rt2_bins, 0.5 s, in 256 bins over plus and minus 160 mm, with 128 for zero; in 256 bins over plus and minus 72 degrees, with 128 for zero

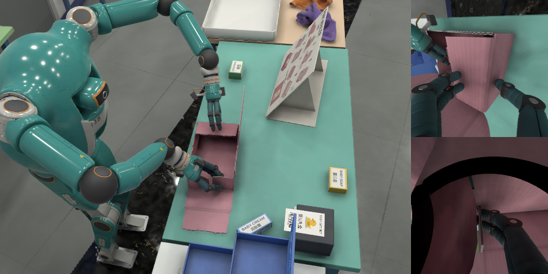R 579 -125 29, 73 2 -68, 0 100 2, 0, tips 0 -7 145, 12 7 147, -12 7 146. L 539 93 86, 22 -61 -76, -2 78 -63, 57, tips 0 36 145, 12 -40 147, -12 -35 147. Base. Camera 750 -878 1139, -17 64 -75, 98 19 -6

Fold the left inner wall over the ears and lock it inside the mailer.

0 128 128 128 128 128 128 254 128 128 128 128 128 127 128 128 128 135 126 111 175 101 134 178 128 121 127 128 128 128 128 134 127 128 128 128
